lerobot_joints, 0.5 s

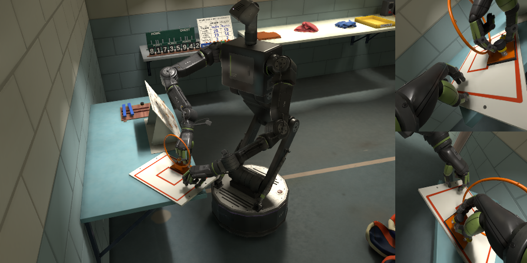R joints 77 19 -107 87 37 -43 66, 538 21 768, 8 5 -100, 86 50 9, 24, tips 15 27 124, 24 66 125, 7 66 126, -10 40 66, -22 40 59. L joints 39 21 -31 54 88 -45 -67, 631 137 739, 26 -32 -91, -57 71 -41, 30, tips 15 -25 124, 24 -69 125, 6 -70 125, -10 -40 66, -22 -39 59. Torso joints 380. Base. Camera 1428 1037 1724, -59 -62 -51, -70 71 -6
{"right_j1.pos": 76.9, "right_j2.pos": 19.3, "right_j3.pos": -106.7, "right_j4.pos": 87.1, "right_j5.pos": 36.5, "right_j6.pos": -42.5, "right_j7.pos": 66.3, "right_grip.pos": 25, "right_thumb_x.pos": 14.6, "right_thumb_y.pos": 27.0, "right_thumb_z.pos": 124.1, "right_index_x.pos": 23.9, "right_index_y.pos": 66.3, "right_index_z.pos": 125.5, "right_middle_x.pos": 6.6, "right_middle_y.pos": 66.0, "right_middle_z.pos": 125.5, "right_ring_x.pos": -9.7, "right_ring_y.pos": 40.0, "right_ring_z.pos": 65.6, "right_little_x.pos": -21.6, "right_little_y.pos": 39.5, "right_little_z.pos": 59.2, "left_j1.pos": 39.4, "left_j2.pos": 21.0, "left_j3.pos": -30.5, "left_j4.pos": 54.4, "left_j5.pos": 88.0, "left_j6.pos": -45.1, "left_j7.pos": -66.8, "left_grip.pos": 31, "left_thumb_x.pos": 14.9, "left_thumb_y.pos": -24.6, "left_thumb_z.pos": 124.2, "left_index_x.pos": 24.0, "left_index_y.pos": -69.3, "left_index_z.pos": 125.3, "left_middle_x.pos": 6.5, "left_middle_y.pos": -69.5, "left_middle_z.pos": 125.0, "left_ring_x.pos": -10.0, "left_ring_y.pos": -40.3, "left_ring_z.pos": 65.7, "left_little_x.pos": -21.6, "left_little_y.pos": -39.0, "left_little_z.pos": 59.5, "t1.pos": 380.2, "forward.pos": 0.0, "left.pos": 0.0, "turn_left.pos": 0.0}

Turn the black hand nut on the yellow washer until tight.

{"right_j1.pos": 70.2, "right_j2.pos": 11.6, "right_j3.pos": -98.4, "right_j4.pos": 84.8, "right_j5.pos": 28.7, "right_j6.pos": -72.8, "right_j7.pos": 96.9, "right_grip.pos": 18, "right_thumb_x.pos": 15.4, "right_thumb_y.pos": 31.2, "right_thumb_z.pos": 123.7, "right_index_x.pos": 23.6, "right_index_y.pos": 61.1, "right_index_z.pos": 124.7, "right_middle_x.pos": 6.2, "right_middle_y.pos": 60.7, "right_middle_z.pos": 124.3, "right_ring_x.pos": -9.7, "right_ring_y.pos": 40.0, "right_ring_z.pos": 65.2, "right_little_x.pos": -21.2, "right_little_y.pos": 39.6, "right_little_z.pos": 58.6, "left_j1.pos": 38.9, "left_j2.pos": 20.5, "left_j3.pos": -30.3, "left_j4.pos": 53.2, "left_j5.pos": 88.6, "left_j6.pos": -45.0, "left_j7.pos": -68.5, "left_grip.pos": 45, "left_thumb_x.pos": 14.2, "left_thumb_y.pos": -11.6, "left_thumb_z.pos": 125.4, "left_index_x.pos": 24.0, "left_index_y.pos": -69.5, "left_index_z.pos": 125.3, "left_middle_x.pos": 6.4, "left_middle_y.pos": -69.7, "left_middle_z.pos": 125.1, "left_ring_x.pos": -10.1, "left_ring_y.pos": -40.4, "left_ring_z.pos": 65.8, "left_little_x.pos": -21.3, "left_little_y.pos": -39.1, "left_little_z.pos": 59.5, "t1.pos": 380.4, "forward.pos": 0.0, "left.pos": 0.0, "turn_left.pos": 0.0}
